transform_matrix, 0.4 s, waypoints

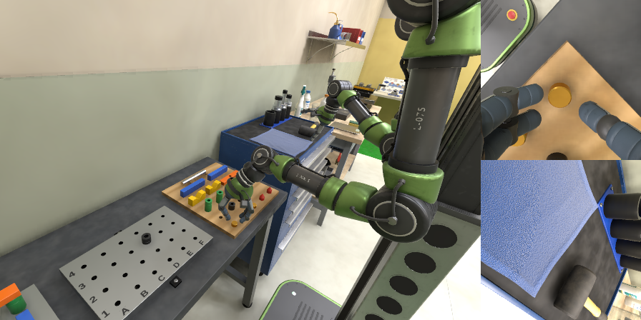R 382 -395 1094, 65 -37 -67, 58 -34 74, 126, tips 0 -75 146, 12 74 147, -12 74 147. L 379 212 904, 0 0 -100, 77 64 0, 29, tips 0 23 145, 12 -22 147, -12 -23 147. Base. Camera 80 728 1439, 45 -76 -47, -82 -56 11
right matrix: 0.497 0.578 0.647 0.382 0.868 -0.335 -0.367 -0.395 0.004 0.744 -0.668 1.094; gripper: 0.126; thumb: 0.000 -0.075 0.146; index: 0.012 0.074 0.147; middle: -0.012 0.074 0.147
left matrix: -0.640 0.768 0.005 0.379 0.768 0.640 0.001 0.212 -0.002 0.004 -1.000 0.904; gripper: 0.029; thumb: 0.000 0.023 0.145; index: 0.012 -0.022 0.147; middle: -0.012 -0.023 0.147
base: 0.000 0.000 0.000

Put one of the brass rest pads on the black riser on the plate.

right matrix: 0.497 0.578 0.647 0.382 0.868 -0.335 -0.368 -0.395 0.004 0.744 -0.668 1.094
left matrix: -0.641 0.768 0.002 0.379 0.768 0.641 0.000 0.212 -0.001 0.002 -1.000 0.880; index: 0.012 -0.023 0.147
